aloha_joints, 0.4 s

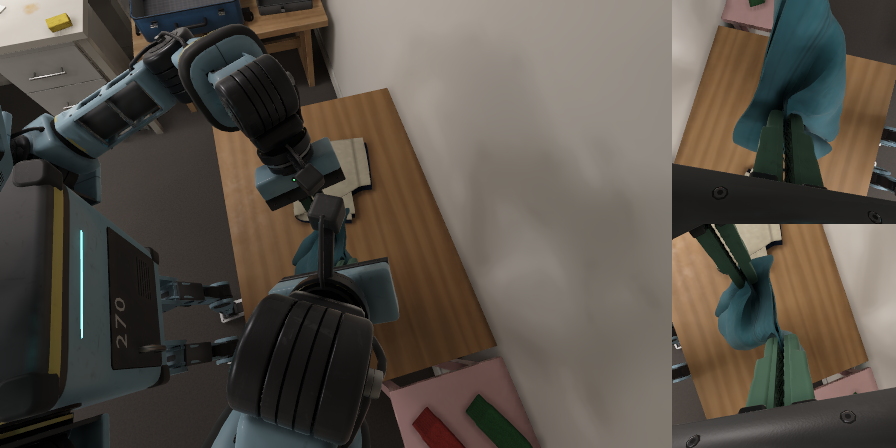R joints 115 28 -59 80 98 -101 -26, 499 -114 1375, 29 40 -87, 96 -13 25, 3. L joints 112 18 -68 83 97 -85 -20, 494 -18 1303, 23 -48 -85, -97 -7 -22, 4. Torso joints 511. Base. Camera 460 -191 1763, 10 33 -94, 96 -28 0
[1.948, 0.307, -1.179, 1.442, 1.693, -1.485, -0.348, 0.04, 2.015, 0.485, -1.024, 1.400, 1.704, -1.758, -0.460, 0.03, 0.511, 0.000, 0.000, 0.000]

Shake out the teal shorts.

[1.949, 0.307, -1.180, 1.442, 1.694, -1.486, -0.346, 0.00, 2.015, 0.485, -1.023, 1.401, 1.704, -1.758, -0.460, 0.05, 0.511, 0.000, 0.000, 0.000]
